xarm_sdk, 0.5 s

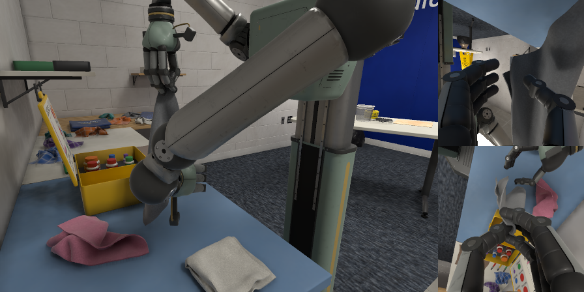R 469 -37 381, 0 0 -100, 86 51 0, 0, tips 0 -7 144, 23 -6 143, 0 8 150, -23 -7 143. L 450 30 159, -54 -75 -37, 81 -58 -1, 36, tips 0 28 145, 23 -26 146, 0 -26 147, -23 -27 146. Base. Camera 676 580 412, -49 -83 -28, -86 51 1
right.set_servo_cartesian([468.8, -36.7, 381.1, -179.8, -0.2, 120.9])
right.set_gripper_position(0)
right.move_thumb(0.0, -6.9, 143.8)
right.move_index(23.0, -6.5, 143.3)
right.move_middle(0.0, 8.5, 149.9)
right.move_ring(-23.0, -6.5, 143.3)
left.set_servo_cartesian([450.0, 30.3, 158.6, -178.8, 68.3, 55.4])
left.set_gripper_position(246)
left.move_thumb(0.0, 27.7, 144.9)
left.move_index(23.0, -25.7, 146.4)
left.move_middle(0.0, -26.4, 146.6)
left.move_ring(-23.0, -26.6, 146.2)
base.move(0.0, 0.0, 0.0)

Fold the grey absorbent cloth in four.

right.set_servo_cartesian([468.7, -36.7, 381.2, -179.8, -0.2, 120.9])
right.set_gripper_position(3)
right.move_thumb(0.0, 3.4, 138.2)
right.move_index(23.0, -6.8, 143.1)
right.move_middle(0.0, -6.9, 143.5)
right.move_ring(-23.0, -6.7, 143.2)
left.set_servo_cartesian([426.6, -6.3, 145.7, -179.0, 68.2, 55.4])
left.set_gripper_position(247)
left.move_thumb(0.0, 27.6, 145.3)
left.move_index(23.0, -26.0, 146.1)
left.move_middle(0.0, -26.4, 147.1)
left.move_ring(-23.0, -26.1, 146.0)
base.move(-0.1, -0.2, 0.0)
